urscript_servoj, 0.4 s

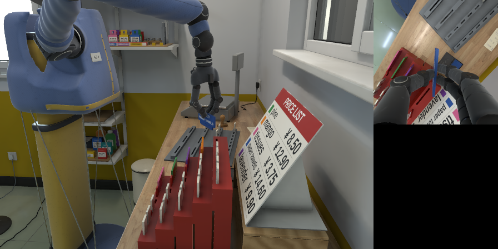R joints 121 47 -121 110 -71 15 109, 743 -297 274, 5 6 -100, 74 67 8, 0, tips 0 -13 176, 15 10 177, -15 9 178. Torso joints 832. Base. Camera 950 -1421 586, -23 92 -30, 97 24 -1
servoj([2.1072, 0.8160, -2.1103, 1.9173, -1.2451, 0.2693, 1.9000])
rq_move(255)
set_thumb([0.000, -0.013, 0.176])
set_index([0.015, 0.010, 0.177])
set_middle([-0.015, 0.009, 0.178])
set_torso([0.832])
set_base([0.000, 0.000, 0.0000])

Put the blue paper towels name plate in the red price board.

servoj([2.1112, 0.8475, -2.1193, 1.8461, -1.2827, 0.2555, 2.1023])
set_thumb([0.000, 0.013, 0.162])
set_index([0.015, -0.007, 0.169])
set_middle([-0.015, -0.012, 0.168])
